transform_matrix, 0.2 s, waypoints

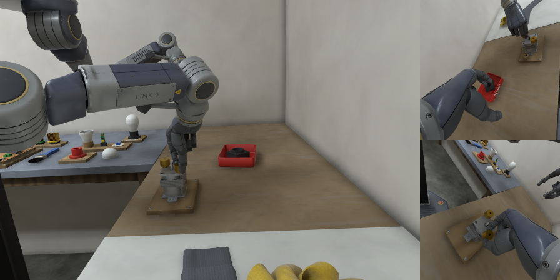R 416 180 96, 0 0 -100, -68 74 0, 8, tips 16 31 123, 16 64 125, 7 44 69, -10 41 61, -21 40 55. L 322 502 205, 0 0 -100, -88 48 0, 74, tips 15 -2 124, 24 -92 126, 6 -91 126, -10 -40 66, -21 -39 59. Base. Camera 692 -389 326, -31 91 -26, 95 30 -6
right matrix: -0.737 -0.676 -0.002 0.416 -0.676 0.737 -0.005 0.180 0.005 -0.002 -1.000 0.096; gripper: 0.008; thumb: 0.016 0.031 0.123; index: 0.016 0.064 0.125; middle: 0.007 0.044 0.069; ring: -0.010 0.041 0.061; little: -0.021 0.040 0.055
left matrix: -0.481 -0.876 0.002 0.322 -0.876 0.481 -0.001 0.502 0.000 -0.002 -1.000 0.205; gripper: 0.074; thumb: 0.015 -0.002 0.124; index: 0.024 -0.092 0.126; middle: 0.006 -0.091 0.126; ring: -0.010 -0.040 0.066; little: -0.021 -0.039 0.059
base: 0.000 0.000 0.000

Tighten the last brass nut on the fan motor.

right matrix: -0.749 -0.663 -0.003 0.416 -0.663 0.749 -0.006 0.178 0.006 -0.002 -1.000 0.097; gripper: 0.000; thumb: 0.016 0.040 0.121; index: 0.017 0.056 0.123; middle: 0.007 0.044 0.066; ring: -0.010 0.042 0.058; little: -0.021 0.041 0.053
left matrix: -0.482 -0.876 0.002 0.322 -0.876 0.482 -0.001 0.500 -0.001 -0.002 -1.000 0.206; middle: 0.006 -0.092 0.126
